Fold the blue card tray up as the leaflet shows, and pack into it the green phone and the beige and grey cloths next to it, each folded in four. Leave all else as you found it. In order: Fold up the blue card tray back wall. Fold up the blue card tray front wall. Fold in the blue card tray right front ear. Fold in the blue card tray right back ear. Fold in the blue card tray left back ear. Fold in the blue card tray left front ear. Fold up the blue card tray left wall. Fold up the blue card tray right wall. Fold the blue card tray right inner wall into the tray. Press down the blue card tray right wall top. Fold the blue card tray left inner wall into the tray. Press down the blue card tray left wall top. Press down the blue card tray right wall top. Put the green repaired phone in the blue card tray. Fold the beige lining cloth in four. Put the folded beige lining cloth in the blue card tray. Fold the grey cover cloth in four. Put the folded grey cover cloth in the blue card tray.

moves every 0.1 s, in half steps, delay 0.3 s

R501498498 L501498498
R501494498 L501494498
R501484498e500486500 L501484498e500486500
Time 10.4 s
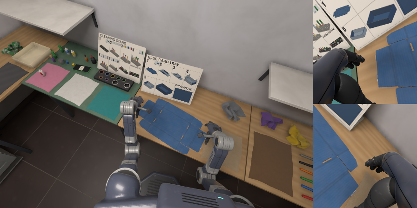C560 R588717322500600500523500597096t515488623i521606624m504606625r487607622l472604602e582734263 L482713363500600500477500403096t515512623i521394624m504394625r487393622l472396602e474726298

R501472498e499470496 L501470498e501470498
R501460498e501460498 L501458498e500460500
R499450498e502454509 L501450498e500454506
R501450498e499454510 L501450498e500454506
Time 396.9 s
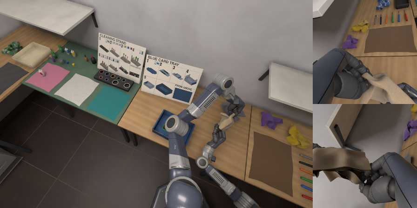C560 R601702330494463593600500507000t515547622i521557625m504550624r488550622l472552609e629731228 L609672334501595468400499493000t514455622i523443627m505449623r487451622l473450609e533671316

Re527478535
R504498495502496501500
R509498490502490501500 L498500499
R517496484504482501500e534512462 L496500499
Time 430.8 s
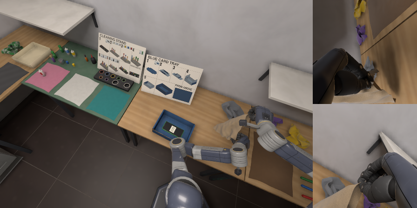C560 R632666330517591537538459583000t516548621i522556626m505549623r488549622l473551609e681643248 L622707308498579562400499499000t513457625i523451625m503450627r487453622l472451609e537709298

R521508473500492500500 L470480495498534514500
R521510473500492500500 L467478498498534514500
R521512473500492500500 L469478499498534514500
R518510474500490500500 L471478500498536514500
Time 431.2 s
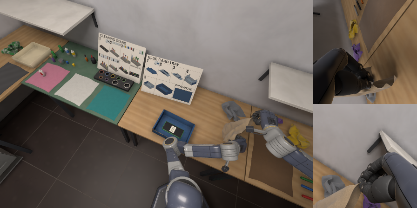C560 R636668326515591538534459585000t516548621i522556625m505549623r488549622l473551609e686645243 L616704305509580560403494523000t513457625i523451625m503450627r487453622l472451609e531709299

R516510474500490500500e523514459 L472476502498536514500
R516510474500492500500e520512460 L474474503498534514500
R514512475500492500500e517516463 L476474503499534516500
R511512478500492500500 L480476504499534516500e499456525
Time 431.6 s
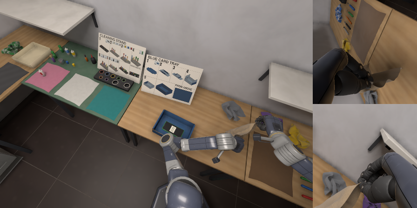C560 R641670320513591539528459587000t516548621i522556625m505549623r488549622l473551609e692649234 L610699305516581556414484549000t512457625i523451625m503450627r487453622l472451609e527704303

R511510478498494499500 L486476504501532519500e495438532
R511508476499496498500 L491474503504530522500e492418535
R511510476501496498500 L493474504506530523500e493408531
R514510475501496498500 L494474507506530523500e499408525
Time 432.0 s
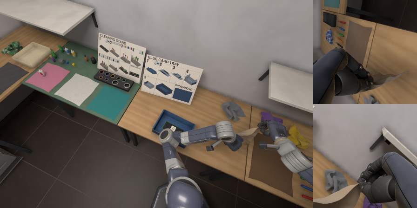C560 R644673315510591540522459588000t516548621i522556625m505549623r488549622l473551609e696653224 L605693306521584549435475572000t512456625i522452625m503450627r487453622l472451609e525692310

R514510473501496498500 L497474510506530523500e505408518
R515508471501496498500 L501474511504530522500e507408512
R515508471501496498500e506510479 L503474511504528522500e515410507
R514508473501496498500e506514460 L505474512506528523500e521414500
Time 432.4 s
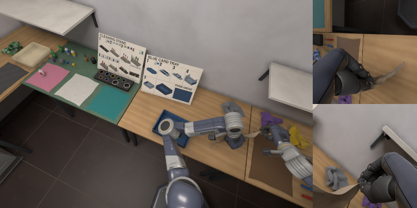C560 R647675310510591540519458589000t516548621i522555625m505549623r488549622l473551609e698655218 L603689307518586548456463582000t512456625i522452625m503450627r487453622l472451609e524676315

R516508476 L507478512504528520500e526424495
R513508479500498500500 L507480511503524518500e530440492
R505502485501496498500 L505482510504518514500e523456492
R502502488 L502488507503512509500e514472494
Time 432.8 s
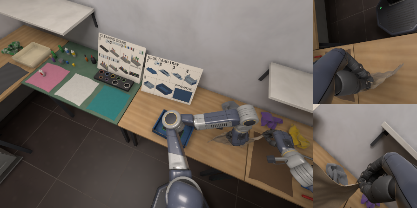C560 R650677305510591541515458589000t516548621i522555625m505549623r488549622l473551609e700658209 L604683310514587548482455587000t512456625i522452625m503449627r487453622l472451609e527656316

R500500494 Le509486497
L498498499
hold
hold
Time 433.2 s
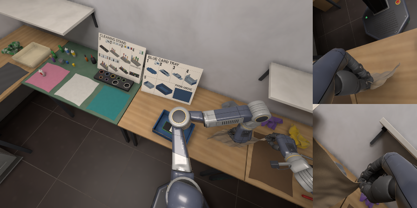C560 R652679301510590542514457589000t516548621i522555625m505549623r488549622l473551609e700660203 L606679312512587548500451587000t512456625i522452625m503449627r487453622l472451609e532645314

hold
hold
hold
hold
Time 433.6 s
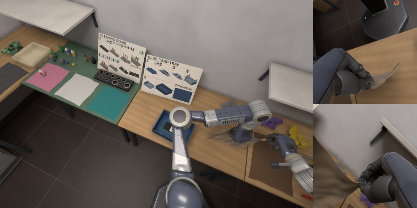C560 R652679301510590542514457589000t516548621i522555625m505549623r488549622l473551609e700660203 L606679313511587548500451587000t512456625i522452625m503449627r487453622l472451609e533645314

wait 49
R496502493 L495500494500502500500e498496499
R493504488500502500500 L492504491498502501500e494490498
R491506481498504501500 L487506488496504501500e488490498
R490508476498504501500 L484506483493506502500e488494498
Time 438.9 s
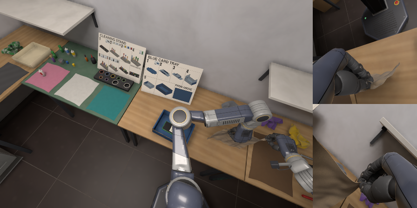C560 R652679301510590542514457589000t516548621i522555625m505549623r488549622l473551609e700660203 L606679312511587548501451587000t512456625i522452625m503449627r487453622l472451609e532644314

R488510471498506501500 L481510480493506504500e489502501
R485512466498506501500 L479510479493506504500
R485512466498506501500 L480510477493506502500
R485512466496506501500 L480512477493506502500
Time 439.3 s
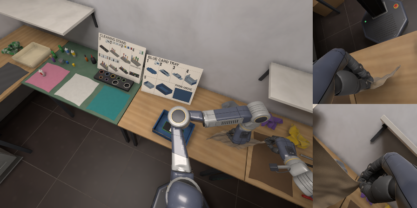C560 R651680297511591540516458590000t516548621i522555625m505549623r488549622l473551609e701660202 L604681310512588545504454589000t512456625i522452625m503449627r487453622l472451609e530643314

R486512469496506501500 L481510480493504504500e487504500
R487510473498506501500 L483508480493504504500e488494498
R491506481 L488506484495504503500e490490497
R494504486498502499500 L491504489496502501500e490490497
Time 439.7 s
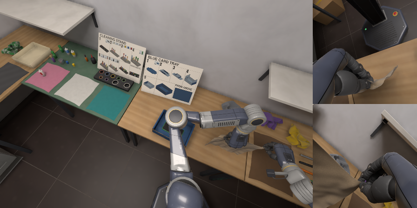C560 R648683290511592538521460589000t516548621i522556625m505549623r488549622l473551609e701661201 L600683305512591540509459591000t512456625i522452625m503449627r487453622l472451609e528645315

hold
hold
hold
hold
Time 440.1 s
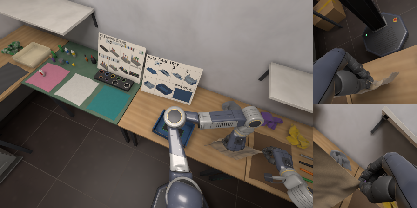C560 R646685285512592536524462589000t516548621i522556625m505549623r488549622l473551609e701660202 L597685302511593536512463592000t512456625i522452625m503449627r487453622l471450609e526643314

L496498499
hold
hold
hold
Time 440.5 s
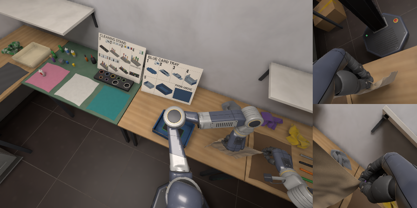C560 R646685285512593536524462589000t516548621i522556625m505549623r488549622l473551609e701660202 L597685302511593535512464592000t512456625i522452625m503449627r487453622l471450609e525643314

hold
hold
hold
hold
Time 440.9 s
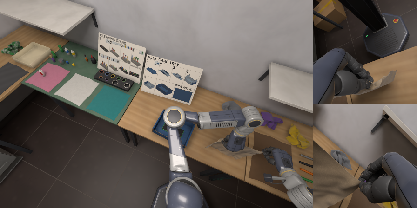C560 R646685285512593536524462589000t516548621i522556625m505549623r488549622l473551609e701660202 L597685301511593535512464592000t512456625i522452625m503449627r487453622l471450609e525643314

hold
hold
hold
hold
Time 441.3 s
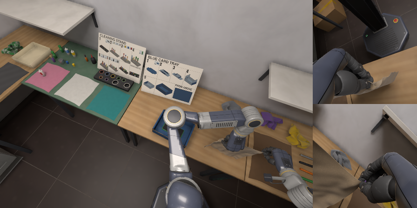C560 R646685285512593536524462589000t516548621i522556625m505549623r488549622l473551609e701660202 L597685301511593535512464592000t512456625i522452625m503449627r487453622l471450609e525643314

hold
hold
hold
hold
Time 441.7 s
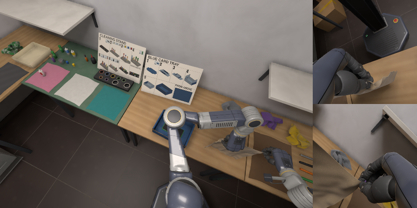C560 R646685285512593536524462589000t516548621i522556625m505549623r488549622l473551609e701660202 L597685301511593535512464592000t512456625i522452625m503449627r487453622l471450609e525643314

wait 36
R500500500 L498500501
R501506502 L499506504504500501500
R502514507 L502514509507502504500
R503522511500502500500 L504524516510502509500
R506530516e499514510 L506532521513502512500e516502501
R509536526499502502500e499516510 L509536526513502512500e527500500
R509536532498502501500 L510538530511502512500e529504500
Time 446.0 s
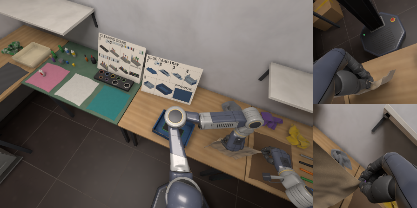C560 R647688287512592536524462589000t516548621i522556625m505549623r488549622l473551609e700661202 L597687303509592538514461591000t512456625i522452625m503449627r487453622l471450609e526643314

R512536535 L511538533510502509500
R516538538498500499500 L514536536508502509500
R516538538498500501500 L514536538508502509500
R515536540498500501500 L512536537507500506500
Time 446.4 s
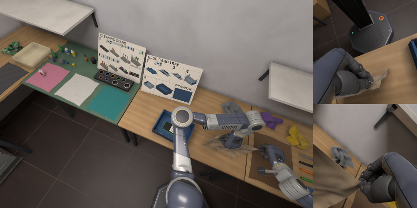C560 R649697294512593535526464590000t516548621i522556625m505549623r488549622l473551609e700666206 L600697311500588547520454587000t512456625i522452625m503449627r487453622l472450609e534644314

R515534540496500501500 L510536536505500506500
R515532540e496510522 L510536536
R513534541498500501500e496510522 L511534539503500503500e524514497
R513534541498500501500e494514525 L511534539e523514499
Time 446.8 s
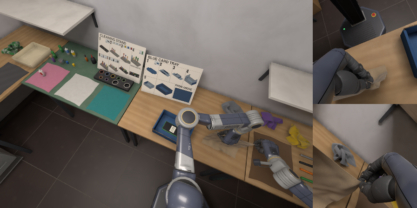C560 R652704301511594532526466590000t516548621i522556625m505549623r488549622l473551609e700670208 L603704318496586550523452585000t512456625i522452625m503449627r487453622l472450609e539647314

R515532540498500499500e493516523 L513534539502500501500e526518497
R513532539e493516523 L511534539e526518497
R512530537500500500500 L510530534
R509526532 L510524530500500500500
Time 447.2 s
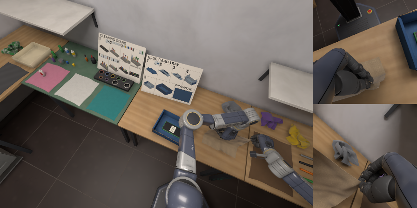C560 R656712312510595530526469591000t516548621i522556625m505549623r488549622l473551609e698673214 L606713328493586551524451584000t512456625i522452625m503449628r487453622l472451609e546652314

R507520525 L506518523
R506514516 L502510515
R502506507 L500504506
hold
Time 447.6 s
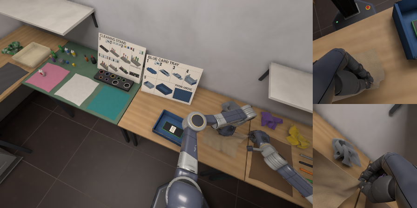C560 R658718318510595529526469591000t516548621i522556625m505549623r488549622l473551609e697676218 L609719335493586551524452584000t512456625i522452625m503449628r487453622l472451609e549655313

hold
hold
hold
R498498499 L496498499
R498496499
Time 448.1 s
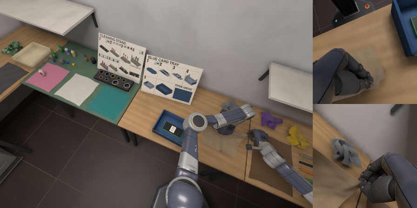C560 R659719320510595530526469591000t516548621i522556625m505549623r488549622l473551609e697677219 L609720336493585551524451584000t512456625i522452625m503449628r487453622l472451609e551656313

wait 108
R494502492502500499500 L493500494
R488504484 L488502490501502498500
R482506476505502497500 L484506485
R480510469508504494500e497522489 L480510482501502498500
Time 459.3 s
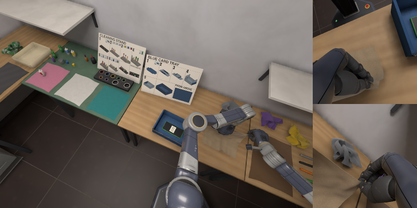C560 R659719320510595530526469591000t516548621i522556625m505549623r488549622l473551609e697677219 L609720336493585551524451584000t511456625i522452625m503449628r487453622l472451609e550656313

R477516466508504494500 L479516479499504498500
R475522465507504496500 L479522479497504495500
R475528465506504495500 L479526481495502494500
R475532465506506495500 L479530481495502494500e475510505
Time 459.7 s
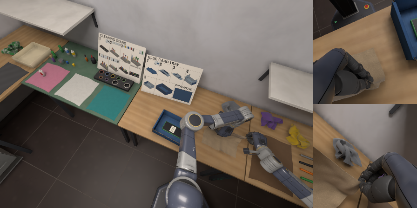C560 R655721315513593534527463589000t516548621i522556625m505549623r488549622l473551609e696683216 L606722333495585552525451583000t511456625i522452625m503449628r487453622l472451609e545657314

R476536468506506495500 L479532481495504496500e474514505
R476538470505504497500 L481532480495502494500e475520505
R476538470505504497500 L483536480493502494500
R476538468505506497500 L481538480489502495500
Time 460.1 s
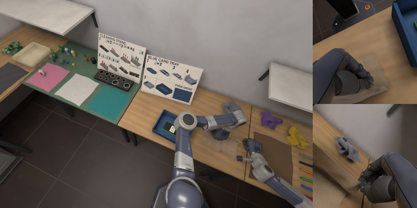C560 R650728307518591538529458586000t516548621i522556625m505549623r488549622l473551609e693692213 L602728329500587549525452584000t511456625i522452625m503449627r487453622l472451609e538660316

R478536470503506497500e483528493 L483536480489502495500
R480538471502504499500e485522495 L483536480490502493500
R483536474502502499500e487520494 L487534481489500495500
R485530479501502498500e489518495 L488530484489500497500
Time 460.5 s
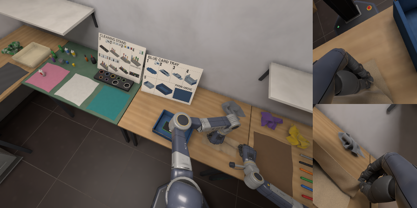C560 R645735302520589541531455584000t516548621i522556625m505549623r488549622l473551609e690699211 L599735325503589545525456586000t512456625i522452625m503449627r487453622l472450609e534664316

R490522484500502500500e492512498 L491522489489502497500
R493516489e494508498 L494516492
Re498504499 L497506495497500497500
L499500498
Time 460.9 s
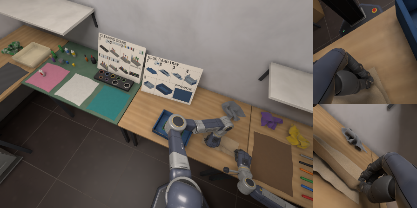C560 R641744296523588542532453582000t516548621i522556625m505549623r488549622l473551609e687704209 L596744320508593536524463590000t512456625i522452625m503449627r487453622l472450609e529671316

hold
hold
hold
hold
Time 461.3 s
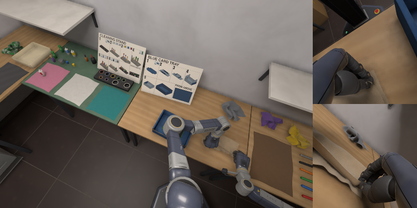C560 R641745295522588542533453582000t516548621i522556625m505549623r488549622l473551609e687704209 L596745320509594534524465591000t512456625i522452625m503449627r487453622l472451609e528672316

hold
hold
R499500498
hold
R501500498500502500500
hold
R499498498
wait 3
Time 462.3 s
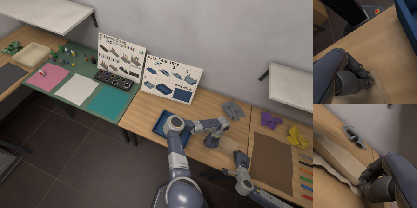C560 R641745295523588541534453582000t516548621i522556625m505549623r488549622l473551609e686704209 L596745319509594534524465591000t512456625i522452625m503449627r487453622l472450609e529672316

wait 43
R499502496 L497500497
R500504492t501507497i498491496m499500500r500501500l500502500 L495502494t505480492i497510495m502509495
R500502492t500496501i499498498m499506501r500507500l500506500 L496502493t504494497i499499499m501500497r500493500l499495500
R500498494t499489503i499502500m500509502r500510500l500509500 L495498494t504499499i499499500m501502498r500496500l501497500
R500496494t500480504i500509500m500513502r500514500l500512500 L497496495t504510500i500491500m501492499r500487501l501488500
R498496493t500484503i500504500m500509502r500506500l500507500 L497496495t505507500i499494500m501498498r500496500l501495500
